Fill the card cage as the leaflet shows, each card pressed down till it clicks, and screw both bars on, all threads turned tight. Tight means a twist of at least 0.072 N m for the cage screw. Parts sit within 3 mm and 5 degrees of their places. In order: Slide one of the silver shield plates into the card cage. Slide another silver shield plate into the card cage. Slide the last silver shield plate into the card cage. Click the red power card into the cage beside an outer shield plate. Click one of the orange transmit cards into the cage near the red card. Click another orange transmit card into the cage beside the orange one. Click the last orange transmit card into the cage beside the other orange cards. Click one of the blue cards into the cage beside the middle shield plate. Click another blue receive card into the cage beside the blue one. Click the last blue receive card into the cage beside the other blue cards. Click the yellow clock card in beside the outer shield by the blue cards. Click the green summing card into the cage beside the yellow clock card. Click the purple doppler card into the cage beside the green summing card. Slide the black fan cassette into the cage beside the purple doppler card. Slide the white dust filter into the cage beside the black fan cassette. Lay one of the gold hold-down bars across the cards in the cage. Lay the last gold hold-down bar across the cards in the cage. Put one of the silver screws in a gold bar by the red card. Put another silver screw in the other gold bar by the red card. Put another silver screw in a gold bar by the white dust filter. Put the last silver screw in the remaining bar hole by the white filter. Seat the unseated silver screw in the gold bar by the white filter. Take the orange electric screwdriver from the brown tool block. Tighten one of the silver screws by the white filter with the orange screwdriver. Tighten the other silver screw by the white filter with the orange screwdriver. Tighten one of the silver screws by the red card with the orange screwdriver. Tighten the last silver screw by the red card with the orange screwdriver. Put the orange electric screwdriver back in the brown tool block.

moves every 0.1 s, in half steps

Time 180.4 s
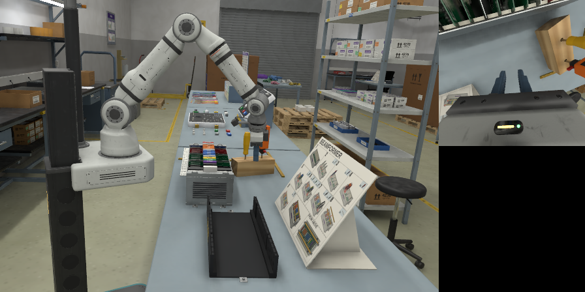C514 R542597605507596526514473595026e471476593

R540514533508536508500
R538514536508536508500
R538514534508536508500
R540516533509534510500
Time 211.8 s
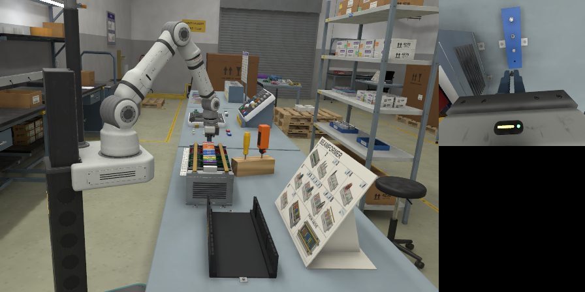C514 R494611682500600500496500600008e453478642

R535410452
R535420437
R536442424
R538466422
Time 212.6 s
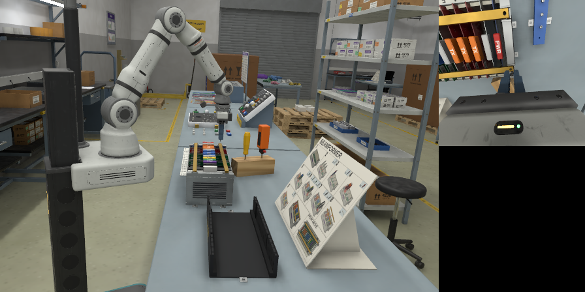C514 R506592660500600500496500600008e450468624

hold
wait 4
R500502500
R498506499
R498510499
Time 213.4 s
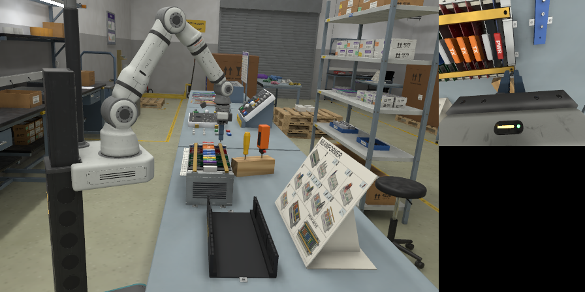C514 R506593659500600500496500600008e451468624

R498510499
R498510499
R499510498
R500510500
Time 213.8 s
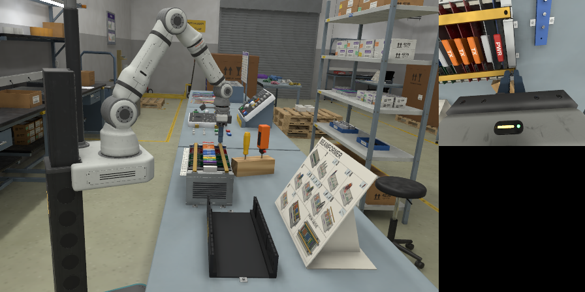C514 R506595659500600500496500600008e452469624

R500510500
R500510500
R500510500
R500500500
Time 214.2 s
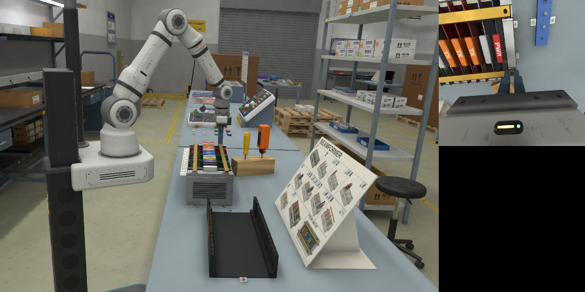C514 R506597659500600500496500600008e453469625

hold
hold
hold
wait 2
R500500500500500500510
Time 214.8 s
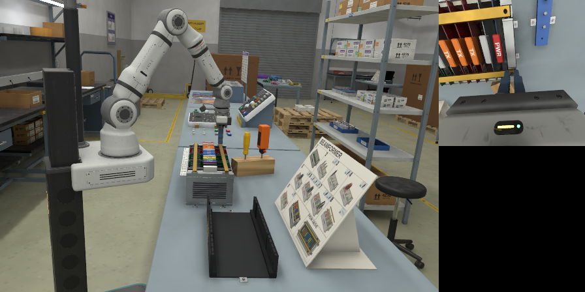C514 R506597659500600500496500600008e452469625

R500500500500500500508
hold
hold
R500494500
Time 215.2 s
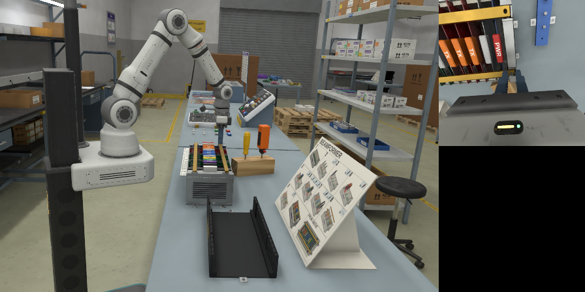C514 R506597659500600500496500600016e452469625

R500482500
R494472510
R475474540
R457490565500500500506
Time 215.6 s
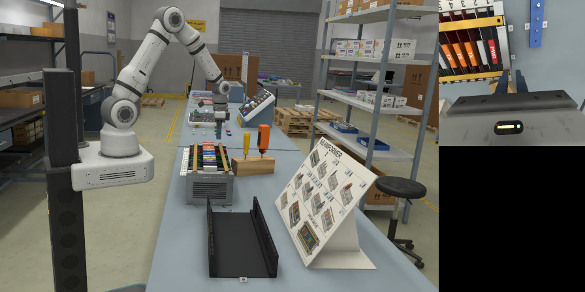C514 R502592665500600500496500600016e449467625

R447522574
R445552566
R446572553
R449580544
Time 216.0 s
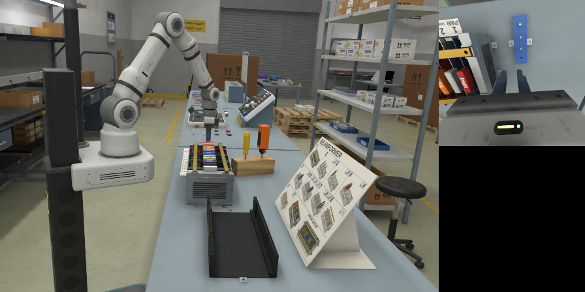C514 R492601677500600499496501600022e448471636

R454580539
R461572531
R472552520
R484530510
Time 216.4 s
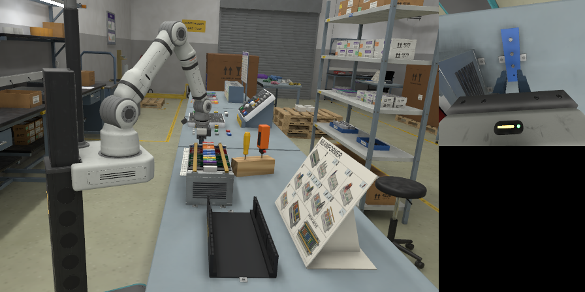C514 R483617685500600500496500600022e451479646

R493512504
R497504503
hold
R500500500
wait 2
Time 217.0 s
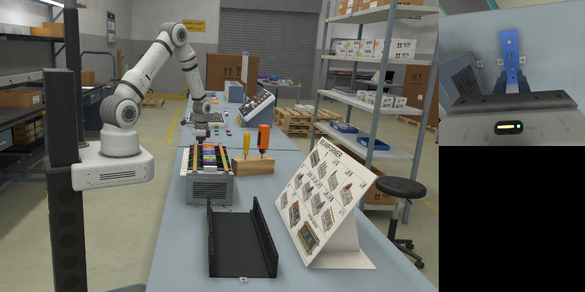C514 R482619685500600500496500600022e451480648

R500508500500498500500
R500520500
R500526500
R500524500
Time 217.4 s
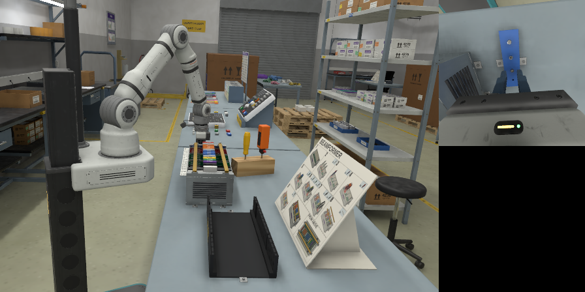C514 R482622685500600500495500600022e452482650

R500522500
R500518500
R500510500
hold
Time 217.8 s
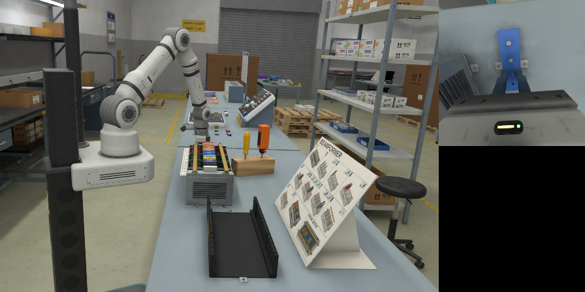C514 R482626685500600500495500600022e454485651

hold
R500500500500500500478
hold
hold
hold
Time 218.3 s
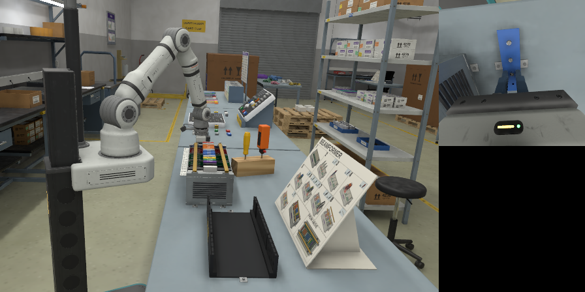C514 R482626685500600500495500600011e454485651

hold
hold
R498492501
R498480501
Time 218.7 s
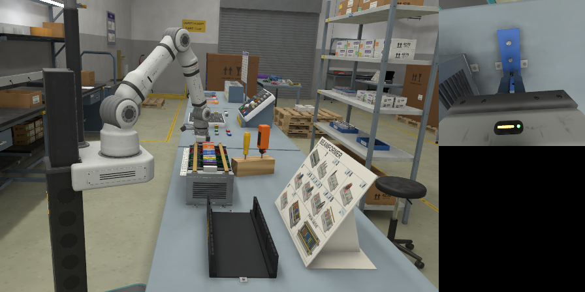C514 R482626685500600500495500600008e454485651

R498462494
R498446484
R495430472
R492414463
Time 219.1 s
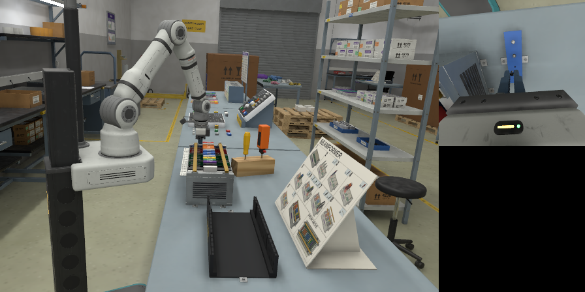C514 R482614682500600500495500600008e449477644

R490408453
R488410445
R489426435
R493448423
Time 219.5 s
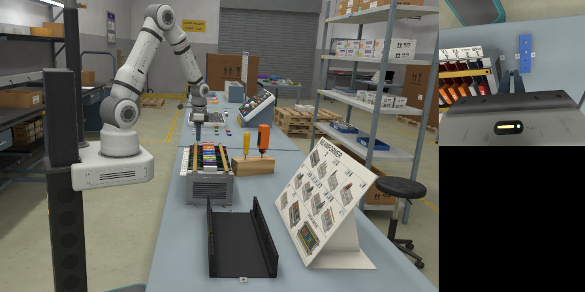C514 R480597672500600501495499600008e438464628

R494472429
R497492449
R501500473
R501502489
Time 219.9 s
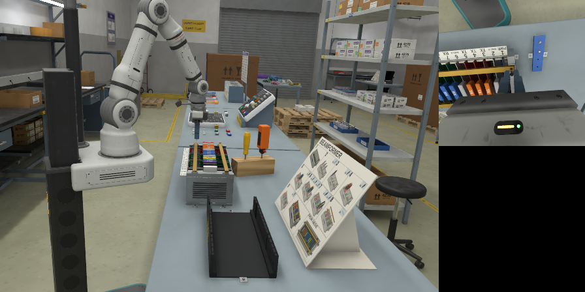C514 R479592658500600500495500600008e435460620

hold
hold
R500500500
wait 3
R500502500
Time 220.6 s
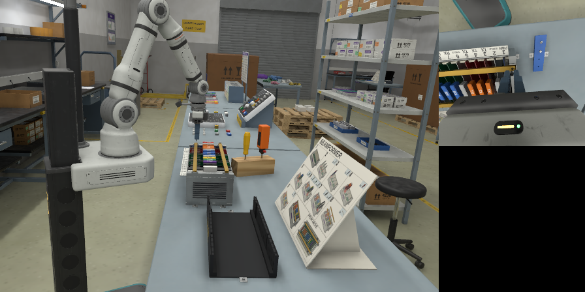C514 R479592658500600500495500600008e435460620

R498504501
R497508503
R497510503
R498510501
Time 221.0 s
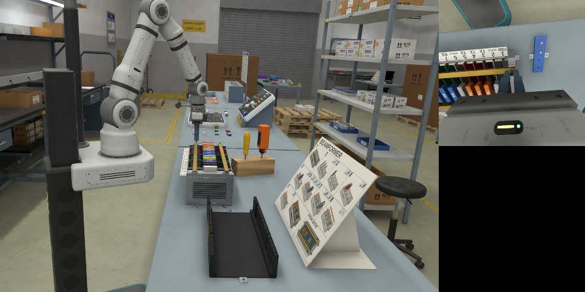C514 R478594659500600500495500600008e436461621

R500510500
R500510500
R500510500
R500510500
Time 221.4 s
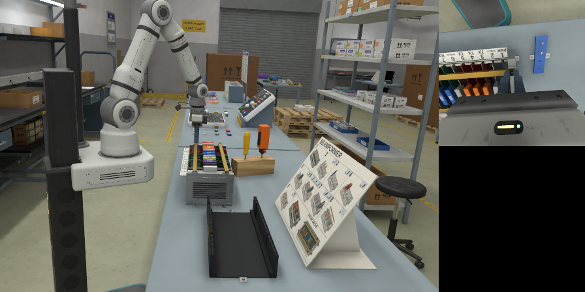C514 R478596658500600500495500600008e437462622

R500510500
R500500500
hold
hold
hold
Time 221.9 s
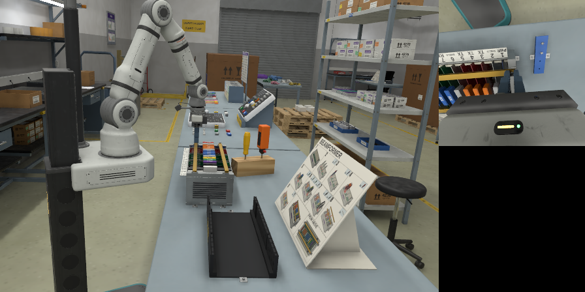C514 R478596658500600500495500600008e437462622

hold
hold
R500500500500500500510
R500500500500500500508
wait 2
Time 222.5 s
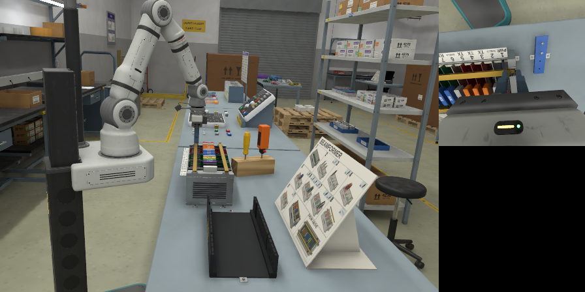C514 R478596658500600500495500600016e437462622

R500498500
R500488500
R501476504
R497474528
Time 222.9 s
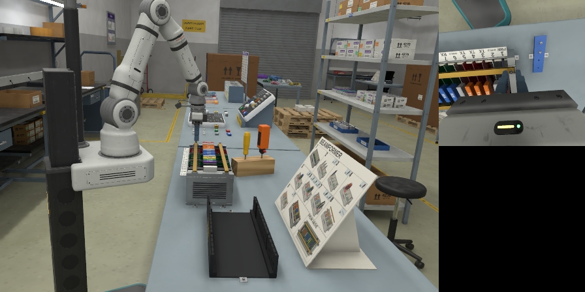C514 R478593659500600500495500600016e436461621

R494480557500500500506
R493510576
R491542577
R490568565
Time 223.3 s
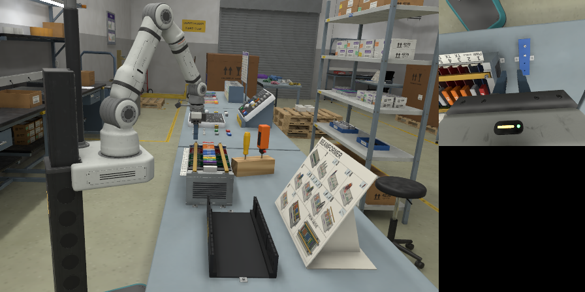C514 R477598675500600499495501600022e438464630

R491582552502502499500
R492584541
R492578533
R493558522
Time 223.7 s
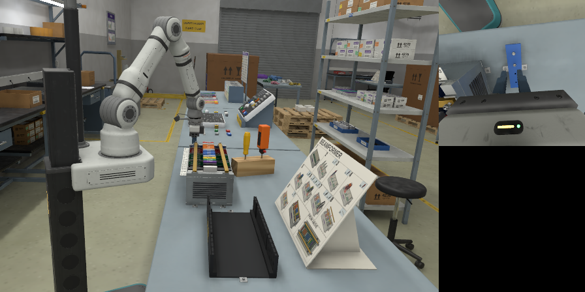C514 R475615684500600500496500600022e445475645

R497534513
R499516504
R498506501
hold
hold
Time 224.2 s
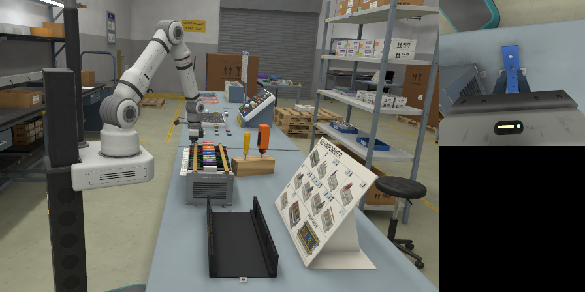C514 R474619685500600500496500600022e447478648

hold
R500510500
R498520501
R499524502
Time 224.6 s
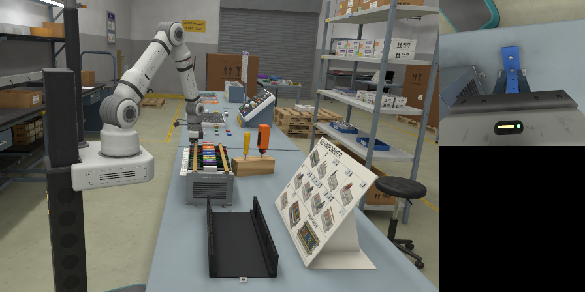C514 R474621685500600500496500600022e448480650

R498526501
R500522500
R500518500
R500510500
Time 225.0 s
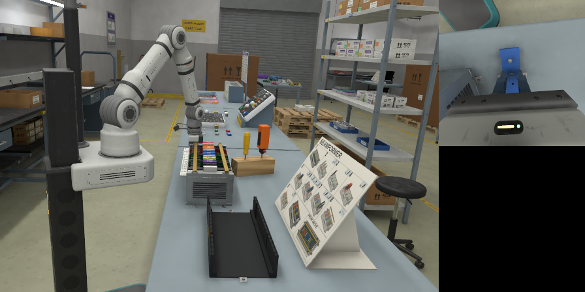C514 R474626685500600500496500600022e450483652

hold
hold
R500500500500500500478
hold
hold
